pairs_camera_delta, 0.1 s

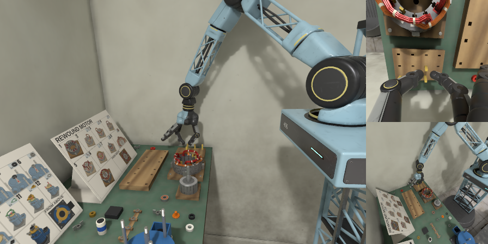R 19 104 1165, -5 95 31, -98 -10 15, 14, tips 0 -20 176, 30 123 158, 0 17 178, -30 124 158. Base. Camera 1292, -4 -95 -30

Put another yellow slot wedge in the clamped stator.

position x=+0 y=+8 z=+2 rotation rx=+0.2 ry=-0.3 rz=+0.3 grip=-1 thumb thumb_x=+0 thumb_y=+0 thumb_z=+0 index index_x=+0 index_y=+3 index_z=-2 middle middle_x=+0 middle_y=+0 middle_z=+0 ring ring_x=+0 ring_y=+1 ring_z=-1 | base forward=+0 left=+0 turn_left=+0.0
